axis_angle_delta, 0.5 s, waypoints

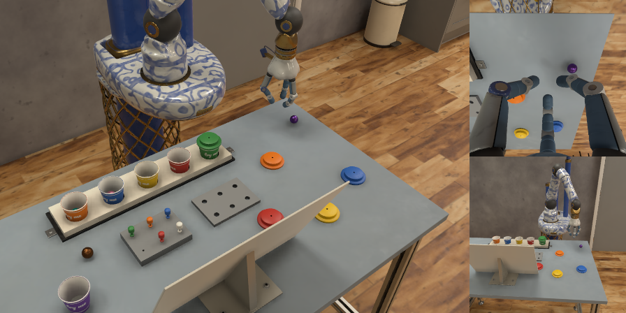R 379 209 115, 0 0 -100, 48 88 0, 32, tips 0 -24 146, 21 12 146, -20 12 146. Base. Camera 1257 -638 949, -59 46 -66, 59 81 4

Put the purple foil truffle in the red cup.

position: 0.0 -0.1 0.0; rotation: 0.98 -0.20 -0.03 0.1; gripper: 3.2; thumb: 0.0 0.0 0.0; index: 0.0 0.0 0.0; middle: 0.0 -0.1 0.0
base: 0.0 2.6 0.0
